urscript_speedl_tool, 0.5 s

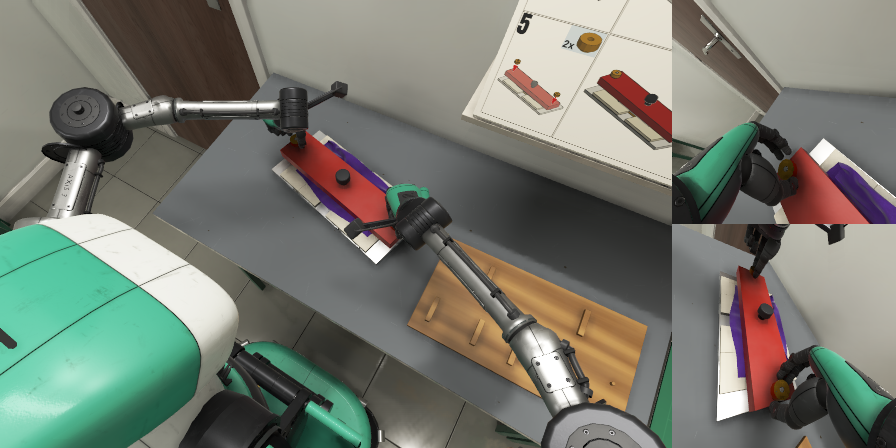R 54 716 352, 1 100 -1, -9 1 100, 33, tips 15 23 125, 24 70 126, 6 71 125, -10 40 66, -22 39 60. L -163 713 584, 1 100 1, 49 0 -87, 32, tips 15 -23 124, 24 -70 125, 7 -70 125, -10 -41 66, -22 -39 59. Base. Camera 783, -9 89 44, 100 10 0

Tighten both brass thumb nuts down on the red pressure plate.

speedl(in_tool([-0.002, 0.002, 0.000, 0.00, -0.02, -1.50]), a=5) # right
rq_move(166) # right
set_thumb([0.000, 0.000, 0.000]) # right
set_index([0.000, 0.000, 0.000]) # right
set_middle([0.000, 0.000, 0.000]) # right
set_ring([0.000, 0.000, 0.000]) # right
set_little([0.000, 0.000, 0.000]) # right
speedl(in_tool([-0.002, -0.002, 0.004, -0.02, -0.02, -1.54]), a=5) # left
rq_move(170) # left
set_thumb([0.000, 0.000, 0.000]) # left
set_index([0.000, 0.000, 0.000]) # left
set_middle([0.000, 0.000, 0.000]) # left
set_ring([0.000, 0.000, 0.000]) # left
set_little([0.000, 0.000, 0.000]) # left
set_base([0.000, 0.000, 0.000])
